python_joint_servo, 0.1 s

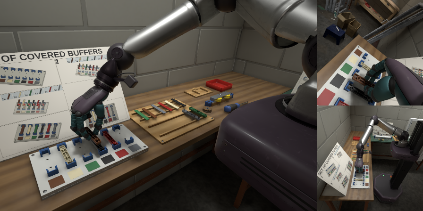R joints 15 74 59 95 -40 29 -51, 454 309 65, -1 -1 -100, -13 99 0, 10, tips 15 35 124, 24 59 125, 6 60 125, -10 42 56, -22 42 51. Torso joints 749. Base. Camera -33 405 398, 74 -50 -45, -53 -85 6
arm.servo_j([0.254, 1.284, 1.029, 1.652, -0.706, 0.513, -0.893])
arm.gripper.move(0.010)
arm.move_thumb(0.015, 0.035, 0.124)
arm.move_index(0.024, 0.059, 0.125)
arm.move_middle(0.006, 0.060, 0.125)
arm.move_ring(-0.010, 0.042, 0.056)
arm.move_little(-0.022, 0.042, 0.051)
torso.move(0.749)
base.move(0.000, 0.000, 0.000)

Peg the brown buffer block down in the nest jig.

arm.servo_j([0.056, 1.289, 0.995, 1.531, -0.693, 0.483, -0.795])
arm.gripper.move(0.000)
arm.move_thumb(0.017, 0.050, 0.119)
arm.move_index(0.023, 0.051, 0.122)
arm.move_middle(0.005, 0.053, 0.122)
arm.move_ring(-0.011, 0.042, 0.056)
arm.move_little(-0.021, 0.042, 0.051)
